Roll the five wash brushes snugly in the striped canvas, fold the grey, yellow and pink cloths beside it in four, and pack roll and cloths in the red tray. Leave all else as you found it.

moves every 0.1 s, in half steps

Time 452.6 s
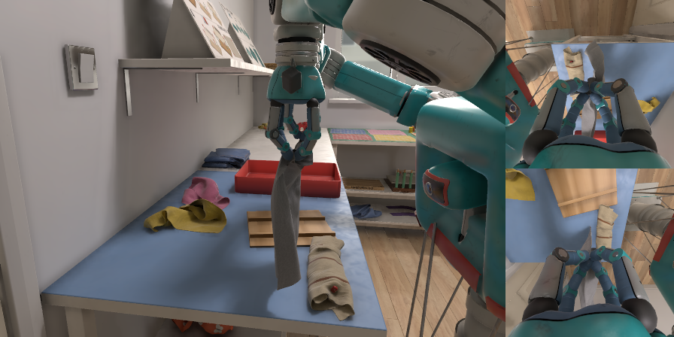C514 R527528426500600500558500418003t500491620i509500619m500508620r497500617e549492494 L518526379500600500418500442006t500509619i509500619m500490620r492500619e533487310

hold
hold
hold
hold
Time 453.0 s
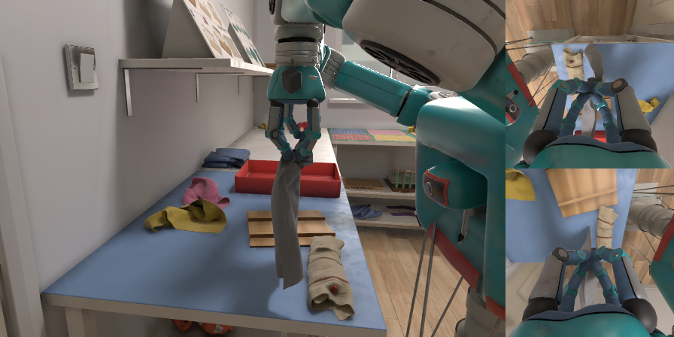C514 R527528426500600500558500418003t500491620i509500619m500508620r497500617e549492494 L518526379500600500418500442006t500509619i509500619m500490620r492500619e533487310

hold
hold
hold
hold
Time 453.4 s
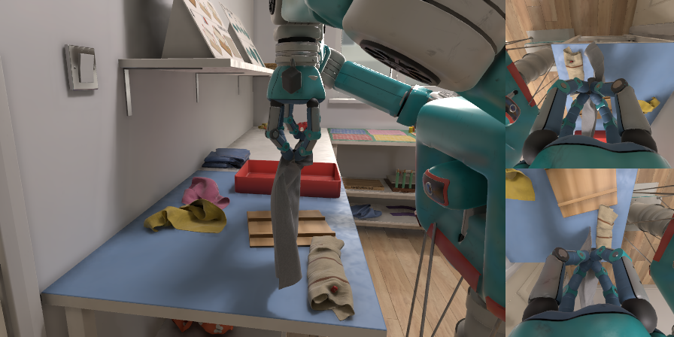C514 R527528426500600500558500418003t500491620i509500619m500508620r497500617e549492494 L518526379500600500418500442006t500509619i509500619m500490620r492500619e533487310

hold
hold
hold
hold
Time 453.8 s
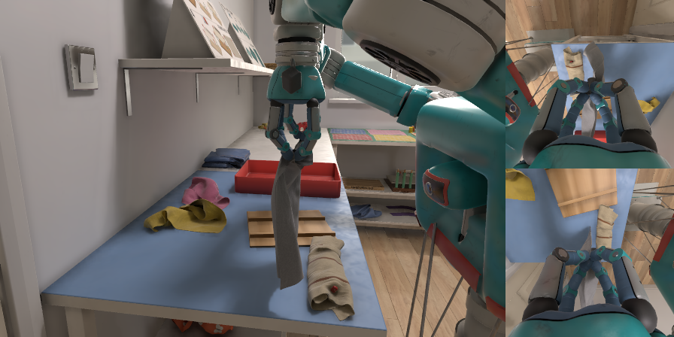C514 R527528426500600500558500418003t500491620i509500619m500508620r497500617e549492494 L518526379500600500418500442006t500509619i509500619m500490620r492500619e533487310

hold
hold
hold
R498504504 L497508501501502503500
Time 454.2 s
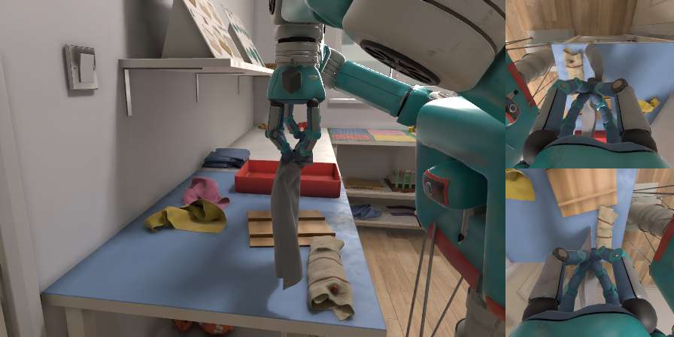C514 R527528426500600500558500418003t500491620i509500619m500508620r497500617e549492494 L518526379500600500418500442006t500509619i509500619m500490620r492500619e533487310

R493510506500500504500 L494516504502502505500
R487516505501500507500 L488520503501500507500
R483518503501500507500 L483518503500500509500
R479518502500500509500 L479518504502500510500
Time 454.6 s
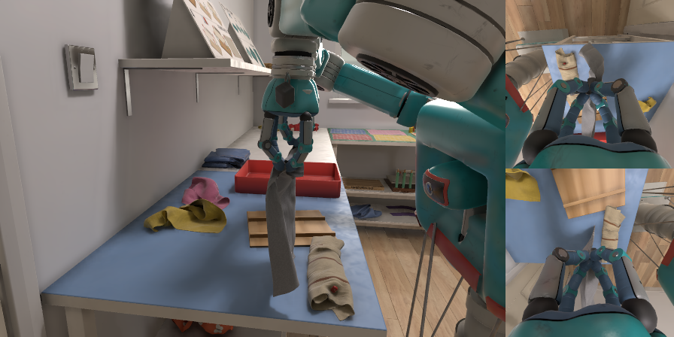C514 R523532428495600501558503418003t500491620i509500619m500508620r497500617e549494495 L514531380494600501418496443006t500509619i509500619m500490620r492500619e532489309

R476518505502500510500 L475520506502500510500
R472520505503500512500 L472520505502500510500
R469522506502500514500 L469522506503500512500
R469524506502500514500 L469524506502500514500
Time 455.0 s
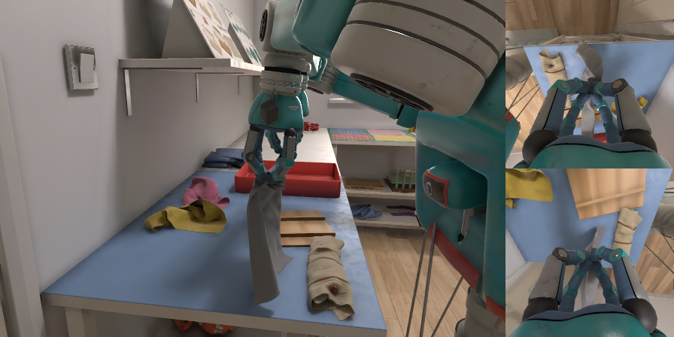C514 R517537429486599502557510418003t500491620i509500619m500508620r497500617e548496495 L507536381486599503419490442006t500509619i509500619m500490620r492500619e531492309

R466528507502500514500 L468528508502500516500
R467530505502500514500 L466528507502500514500
R467528505502500514500 L466528507504500515500
R466530507502500514500 L467530505504500515500
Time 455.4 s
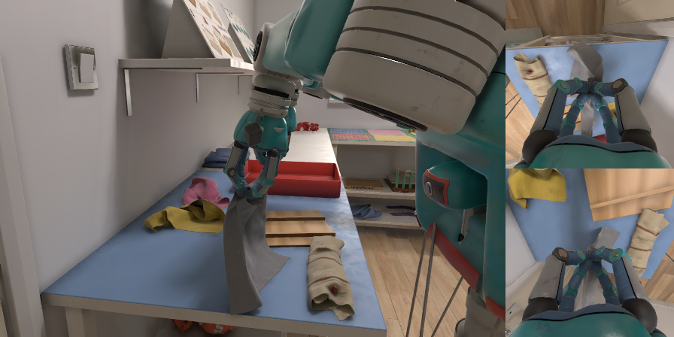C514 R509544430476597504556517419003t500491620i509500619m500508620r497500617e547499496 L500543382476597504420483442006t500509619i509500619m500490620r492500619e529495310

R466530507502500514500 L469530506502500514500
R466530507502500514500 L466530507502500514500
R467530505502500514500e496510498 L466530507502500514500
R467528505501500512500 L467530505501500512500
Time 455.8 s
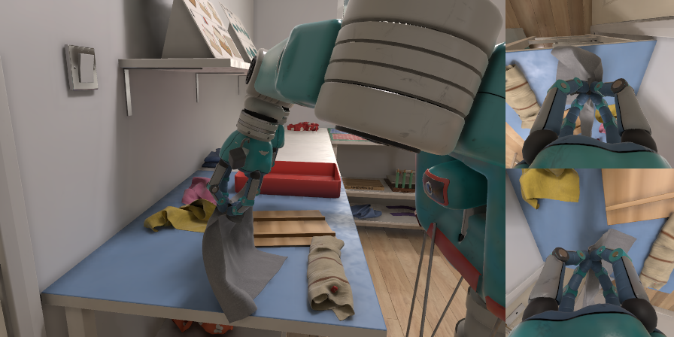C514 R501551431467594506554524419003t500491620i509500619m500508620r497500617e546503496 L492550384466594506422476442006t500509619i509500619m500490620r492500619e528499310

R466528507501500512500 L467528505502500510500
R464530506502500510500 L466530507502500510500
R464530506502500510500 L466530507502500510500
R466528507501500507500 L467530505501500507500
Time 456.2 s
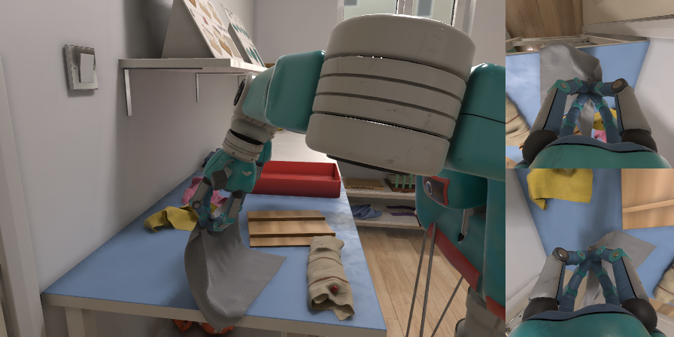C514 R493558433460592507552529420003t500491620i509500619m500508620r497500617e545506495 L484557385460592507424472441006t500509619i509500619m500490620r492500619e526503312

R466528507499502506500 L466528507501500507500
R466528507 L466526507
R467526505 L467526505
R473524506 L473524506
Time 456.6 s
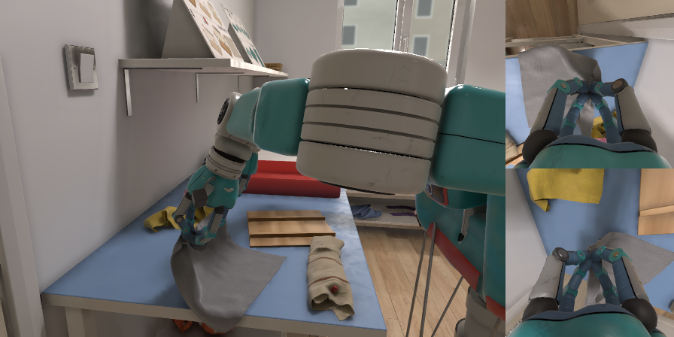C514 R485565434459591507551529419003t500491620i509500619m500508620r497500617e544511494 L476563386458591507425470441006t500509619i509500619m500490620r492500619e524508315

R479520504 L479520504
R488510501 L488510501
hold
L502496501
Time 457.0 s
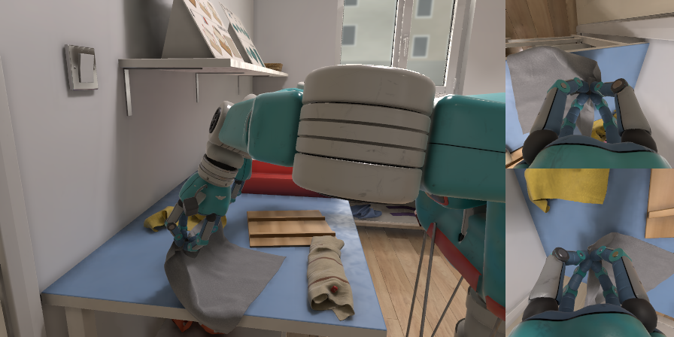C514 R483567434459591507551529419003t500491620i509500619m500508620r497500617e543513493 L474566387458591507425470441006t500509619i509500619m500490620r492500619e524510316

hold
hold
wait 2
R524474500502498501500 L525474498
R547450499 L547450497501500498500
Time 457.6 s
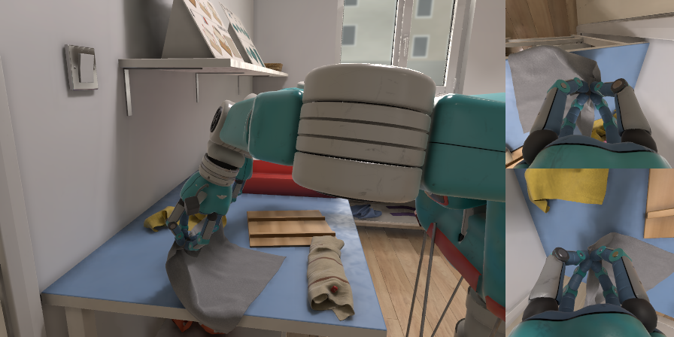C514 R485566434459591507551530420003t500491620i509500619m500508620r497500617e544512494 L476565387458591507425470441006t500509619i509500619m500490620r492500619e524509316

R560436498500500496500 L559436496499500493500e513454486
R561438496499500488500e514460513 L559438496497500488500e511460490
R558440497498500486500 L557440495498500486500e511462494
R559438496498500486500 L559438496498500486500e512464492
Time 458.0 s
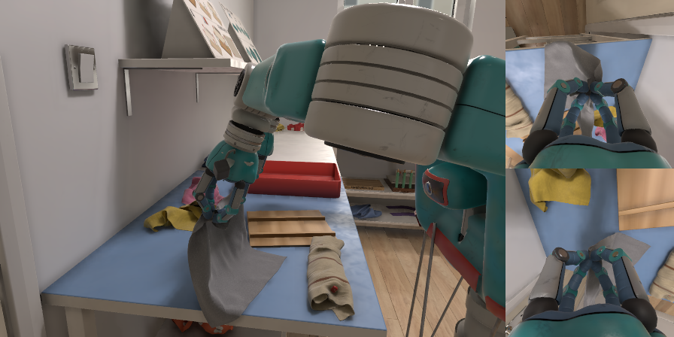C514 R497553434464593506553526419003t500491620i509500619m500508620r497500617e546504497 L488552386465593506423475442006t500509619i509500619m500490620r492500619e526500313

R561440496498500484500 L559438496496500485500
R560440498497500481500 L558438497497500483500
R558442497496500481500 L557442495497500481500
R558442497497500481500 L559442496497500481500
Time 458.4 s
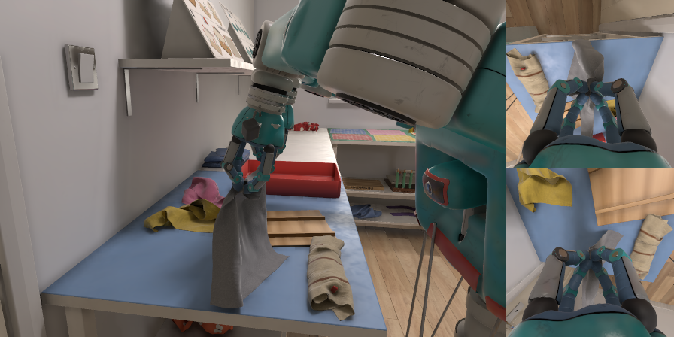C514 R510541433476597504556517419003t500491620i509500619m500508620r497500617e549497499 L501539385476597505420483442006t500509619i509500619m500490620r492500619e529493312

R556446497498500484500 L554446496497500483500
R554450498498500486500 L551450499496500485500
R546456501497500488500 L544454500497500488500
R539460502498500490500 L538460499498500490500
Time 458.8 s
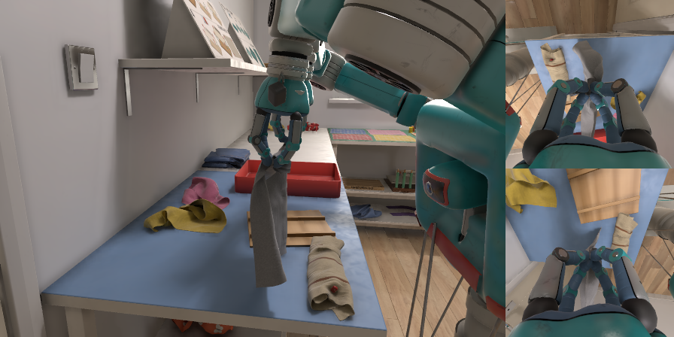C514 R521531433487599502557510419003t500491620i509500619m500508620r497500617e551493499 L512529385487599502419491443006t500509619i509500619m500490620r492500619e531488313

R530468502500500491500 L530468500499500493500
R523478502 L523476502499500493500
R513486501499500497500
L504494502
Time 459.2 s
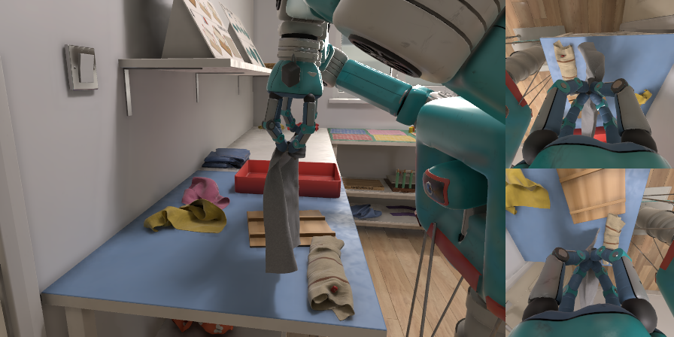C514 R526526434491600502558507419003t500491620i509500619m500508620r497500617e552490500 L516524385492600501418494443006t500509619i509500619m500490620r492500619e532486314

R502496501
R502498501
hold
L503498499
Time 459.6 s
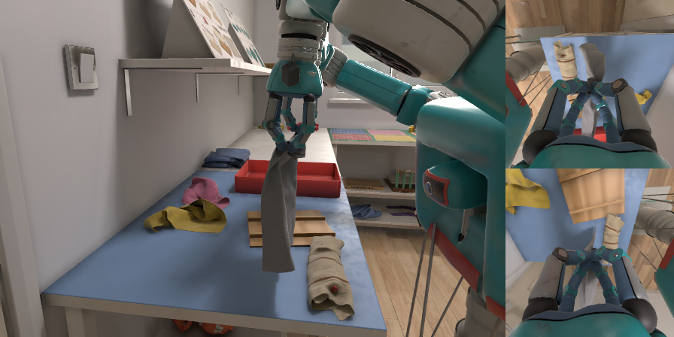C514 R526526434491600502558506419003t500491620i509500619m500508620r497500617e552490500 L516524385492600501418494443006t500509619i509500619m500490620r492500619e532486314

hold
hold
hold
hold
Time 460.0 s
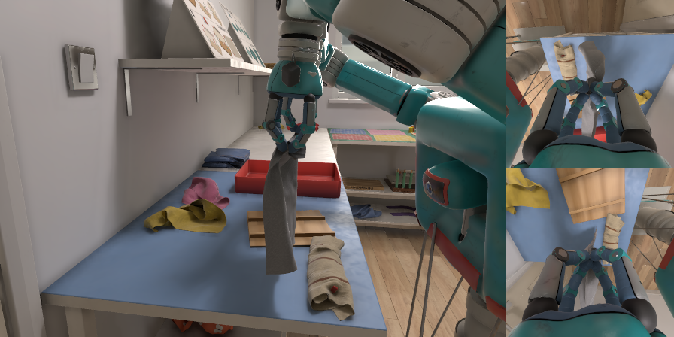C514 R526526434491600502558506419003t500491620i509500619m500508620r497500617e552491500 L516524385492600501418494443006t500509619i509500619m500490620r492500619e532486314

hold
hold
hold
hold
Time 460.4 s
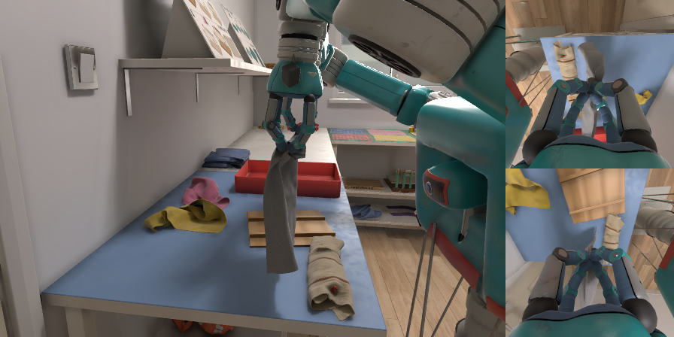C514 R526526434491600502558506419003t500491620i509500619m500508620r497500617e552491500 L516524385492600501418494443006t500509619i509500619m500490620r492500619e532486314

hold
hold
hold
hold
hold
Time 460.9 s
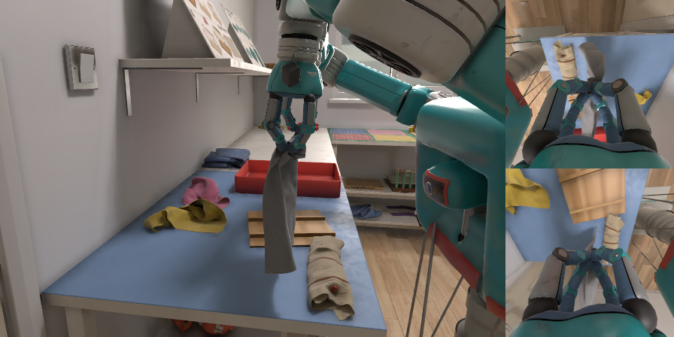C514 R526526434491600502558506419003t500491620i509500619m500508620r497500617e552491500 L516524385492600501418494443006t500509619i509500619m500490620r492500619e532486314

hold
hold
hold
R504502495 L505516498
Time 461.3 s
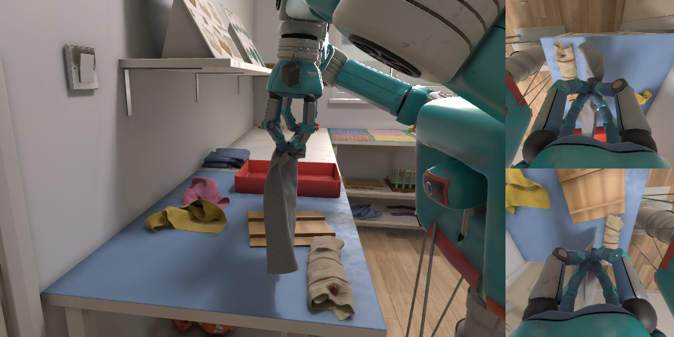C514 R526526434491600502558506419003t500491620i509500619m500508620r497500617e552491500 L516525385492600502418494443006t500509619i509500619m500490620r492500619e532486314

R506506492 L509534495501498503500
R505510489 L509544491
R505510489500500504500 L506544492500500504500
R502514490501500507500 L502548495501500507500
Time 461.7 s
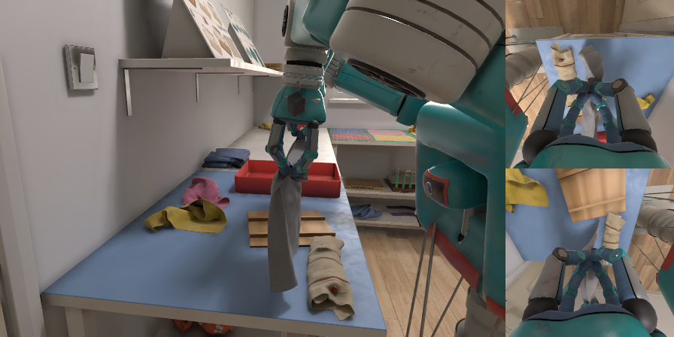C514 R526528432489599502557508419003t500491620i509500619m500508620r497500617e552491499 L517535384489599502419492442006t500509619i509500619m500490620r492500619e531489311

R497516492502500510500e500496496 L498548495502500510500
R488520497502500510500 L488540497501500512500
R477518503502502514500 L479526504503500512500
R466520507502500516500 L468520508504500515500
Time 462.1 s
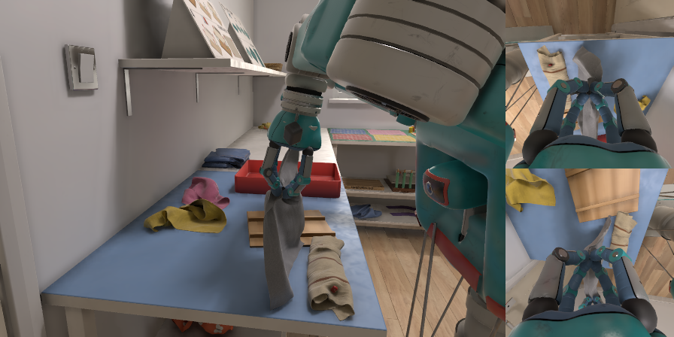C514 R522533431481598504556514418003t500491620i509500619m500508620r497500617e551492499 L513543384481598504420486442006t500509619i509500619m500490620r492500619e530493310

R459516508503500519500 L459516508503500519500
R455512508504500519500 L453514508502500521500
R449510510504500521500 L449510510504500521500
R446508509505500524500 L446508509505500524500
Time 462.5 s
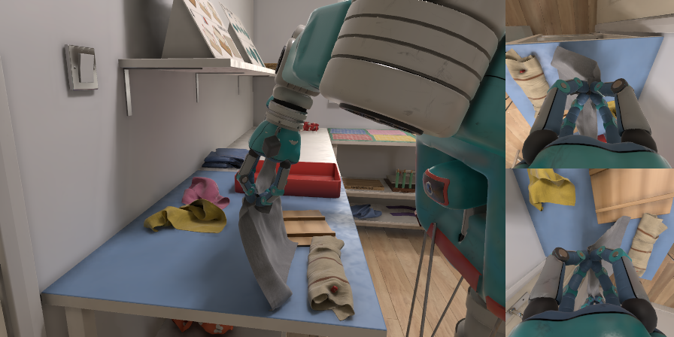C514 R511536433466594506554524419003t500491620i509500619m500508620r497500617e551494499 L502546386466594506423476441006t500509619i509500619m500490620r492500619e529496311

R445506511505500524500 L446504509505500524500
R448504510505500524500 L448502510505500524500e498504505
R448502510505500524500 L448504510505500524500e498504505
R448502510503500523500 L447504511505500524500
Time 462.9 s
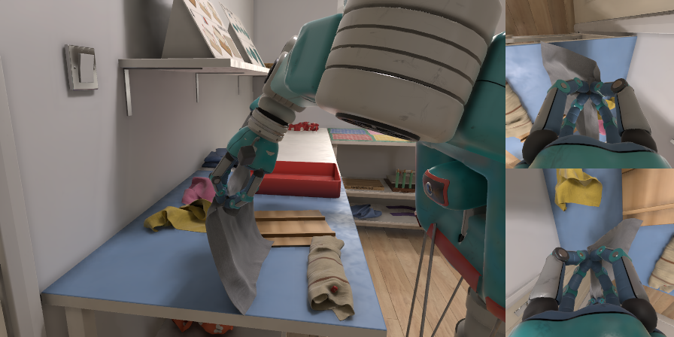C514 R499538435451586509549536420003t500491620i509500619m500508620r497500617e550496499 L490547388450586508428464440006t500509619i509500619m500490620r492500619e528497312

R447504511503500523500 L445504511505500524500
R447508511504500521500 L446506509504500521500
R446512509503500517500e494510495 L448512510502500514500
R448524508 L450524509501502507500
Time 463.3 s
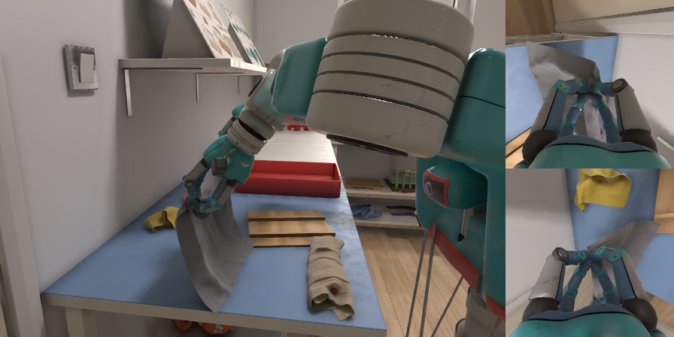C514 R487540438439579511543544421003t500491620i509500619m500508620r497500617e549498499 L478550390440579510433457440006t500509619i509500619m500490620r492500619e526500314

R455534508 L455536508
R457542509 L457544507501500503500
R457542509 L457542509
R457544507 L457542509
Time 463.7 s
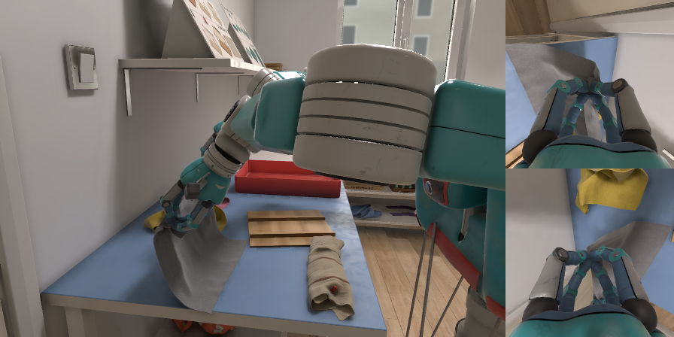C514 R477550439439579511543544421003t500491620i509500619m500508620r497500617e546504497 L468559392439578511433456440006t500509619i509500619m500490620r492500619e524507317

R457544509t500514491r517500487 L456542506
R457542509 L457542507500500500500
R457540507 L457540507
R460536506t500515490 L459538508
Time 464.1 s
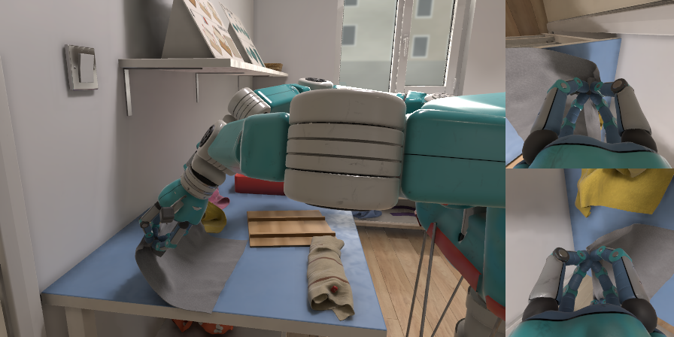C514 R467560441440579510543544421003t500491620i509500619m500508620r497500617e544511494 L458569393439579510433456440006t500509619i509500619m500490620r492500619e522514322

R462534507 L462534507
R466528507 L469528506
R473524506 L473522506
R484512502 L484512502
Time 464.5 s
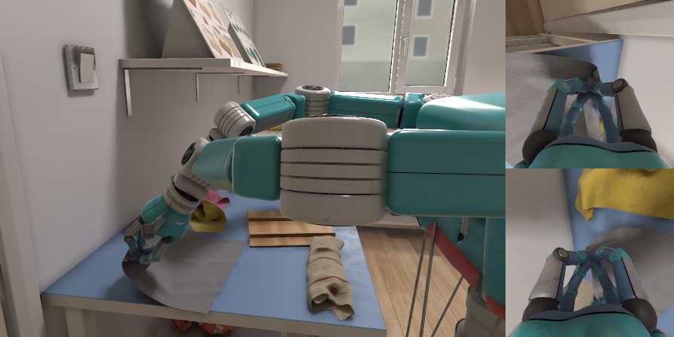C514 R460566442440579510543544421003t500491620i509500619m500508620r497500617e542516490 L451575394439579511433457440006t500509619i509500619m500490620r492500619e521520328

L496502500
hold
hold
hold
hold
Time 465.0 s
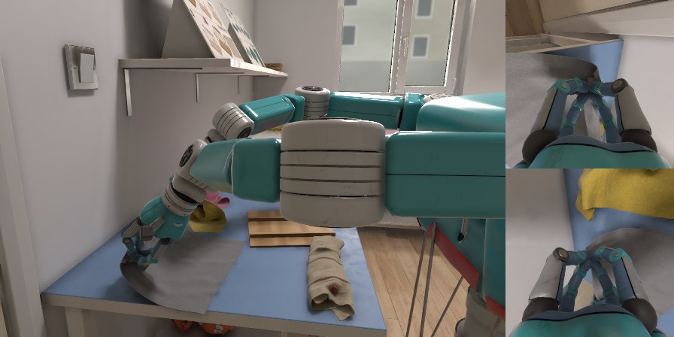C514 R460566442439579510543544421003t500491620i509500619m500508620r497500617e542516490 L451576394439579511433456440006t500509619i509500619m500490620r492500619e521520328

R514492498497502492500 L509494500499500493500
R527490494496502485500 L516494498496500485500
R534496493496500481500 L519498497496500481500
R536508492497500477500 L519506496495500476500
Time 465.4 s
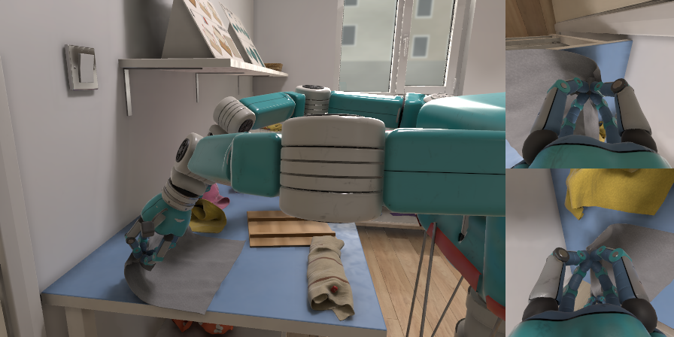C514 R465566441449585509547537420003t500491620i509500619m500508620r497500617e542515490 L454576394448585509429463441006t500509619i509500619m500490620r492500619e521520329

R541518492496500474500 L519510496496500474500
R544526489494500473500e500504500 L522512495494500473500
R546532490494500473500 L523514493494500473500
R546534490495500472500 L525516494495500472500
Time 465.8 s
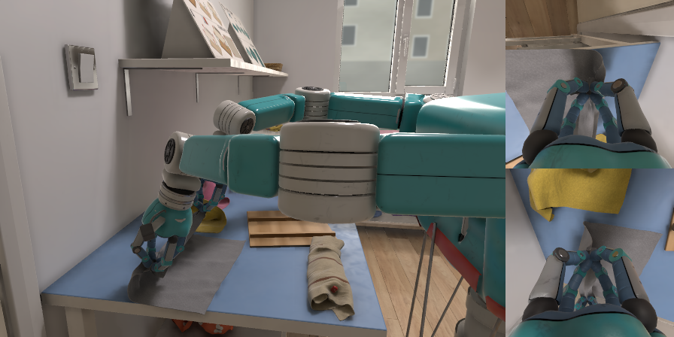C514 R475573439466594506553524419003t500491620i509500619m500508620r497500617e542516490 L459580392467594506422476442006t500509619i509500619m500490620r492500619e521521333

R544538489495500472500 L524516495495500472500
R543540491494500473500 L524516495494500473500
R543538493496500474500 L524516495495500476500
R541536492495500476500m500477483 L523514493495500476500
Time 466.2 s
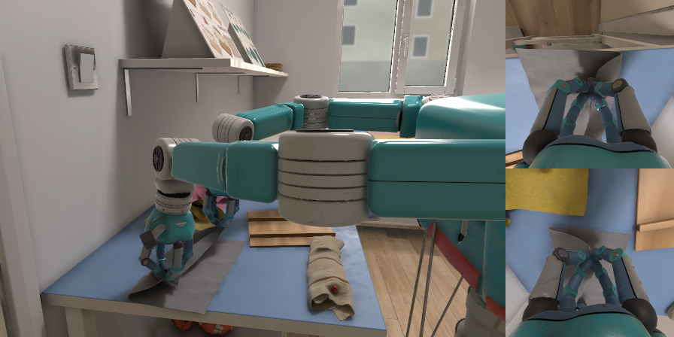C514 R484582437486599503556510418003t500491620i509500619m500508620r497500617e541521489 L464584392486599502419490442006t500509619i509500619m500490620r492500619e521524337

R535530491496500479500 L518512493496500479500
R529526493496500481500i476500483 L515512496497500481500
R522518495498500486500 L515510496498500486500
R518514495498500490500 L515506496498500490500
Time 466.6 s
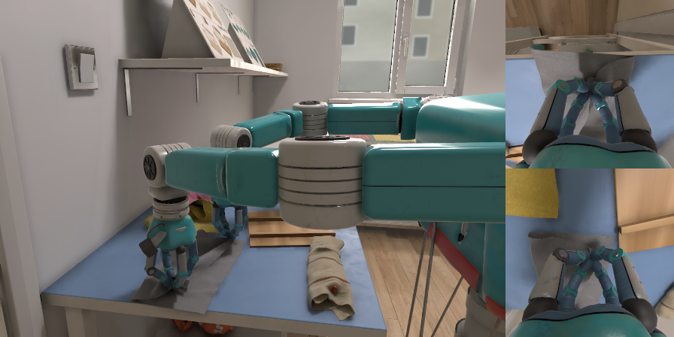C514 R490587436498600500557501418003t500491620i509500619m500508620r497500617e541526488 L468587390499600500418499443006t500509619i509500619m500490620r492500619e522526342

R511508496 L509502495498500495500
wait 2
R502496501
hold
R502496501501500498500 L503496499
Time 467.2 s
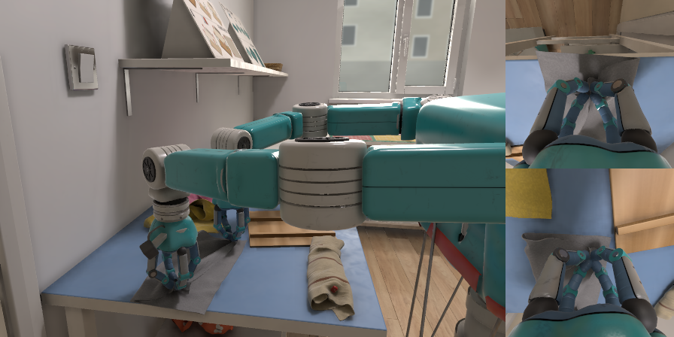C514 R491588435500600500557500418003t500491620i509500619m500508620r497500617e541527488 L468587390500600500418500443006t500509619i509500619m500490620r492500619e522527342

R504498502501498498500 L512496497500498500500
R504498500 L521496492
R507500499 L525496489
R508502497 L525498487
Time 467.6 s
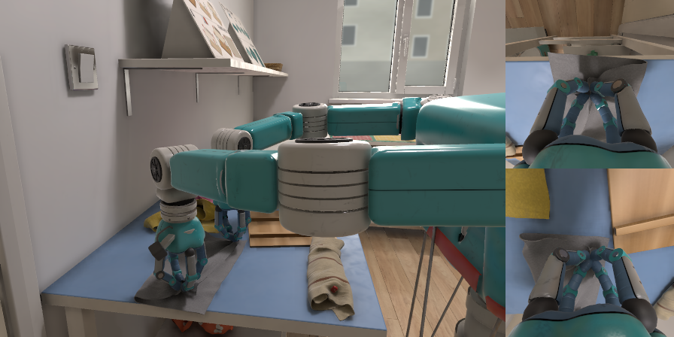C514 R492589435500600500558500418003t500491620i509500619m500508620r497500617e541527488 L472587389500600500419500442006t500509619i509500619m500490620r492500619e521526337

R507506499 L523502488
R504506500i476500484m500478483 L518504488
R502504501t500510494i482500490m500484489r511500493 L512504492t500491495i484500490m500517490r516500490
Rt500498500i497500499m500499499r496500502 Lt500502501i498500499m500502499r501500499
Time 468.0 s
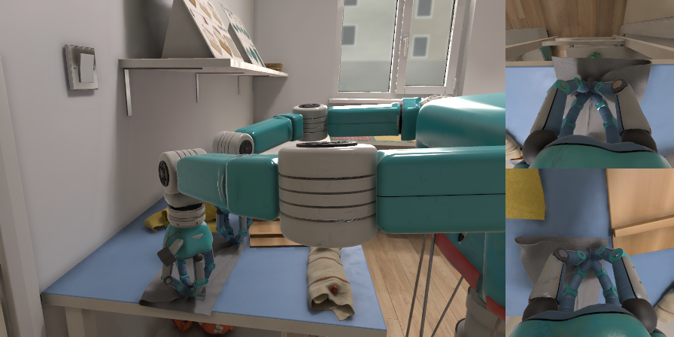C514 R492590435500600500558500418004t500491620i510500620m500508620r497500617e541528489 L475589387500600500418500442006t500510620i510500620m500490620r491500620e521526332

Rt500491503i508500503m500510503r485500505 L502498495t500509503i508500503m500492503r491500503
Rt500490503i510500503m500511503r483500506 L502496495t500511503i511500503m500489503r488500503
Rt500488503i514500503m500515503r483500505 L504496495t500512503i514500503m500487503r485500503
R503496499t500494501i508500501m500508501r491500502 L503496497t500506502i508500502m500492502r491500502
